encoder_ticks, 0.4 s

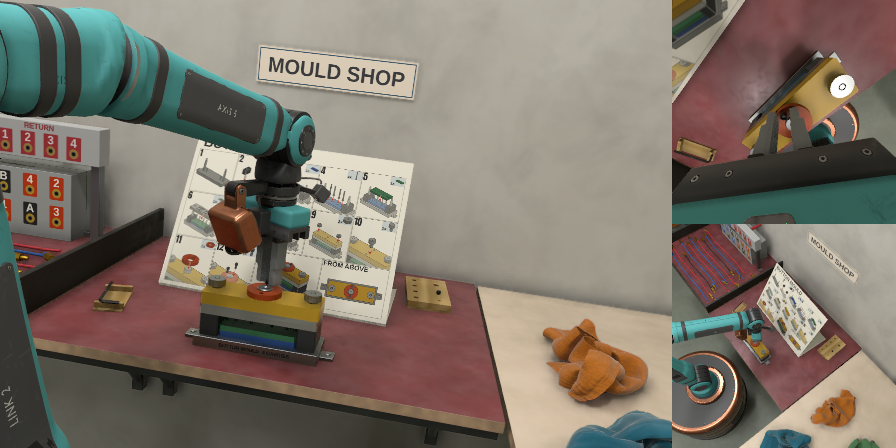R joints -2 -18 121 0 77 -166, 470 14 115, 0 0 -100, -21 -98 0, 18. Base. Camera -311 -484 444, 87 43 -24, 47 -88 11
2026,1848,3422,2048,2921,159,18,0,0,2048

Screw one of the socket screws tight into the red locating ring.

2026,1848,3422,2048,2922,145,0,0,0,2048
